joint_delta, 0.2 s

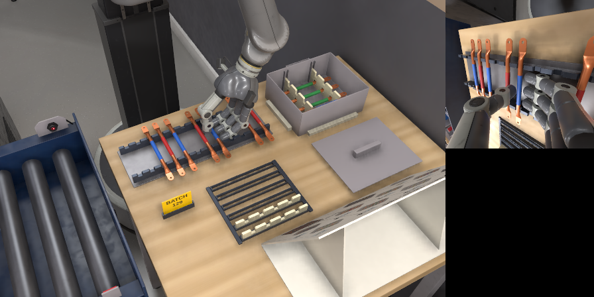R joints -5 49 15 116 -77 54 -31, 496 3 876, -1 -50 -86, 2 86 -50, 13, tips 0 -19 176, 30 17 179, 0 17 178, -30 17 178. Torso joints 862. Base. Camera 1222 -352 1714, -58 30 -75, 47 88 -1

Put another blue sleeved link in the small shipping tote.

R500499500500500500500491t500505500i500495500m500495500r500495500 B500500500
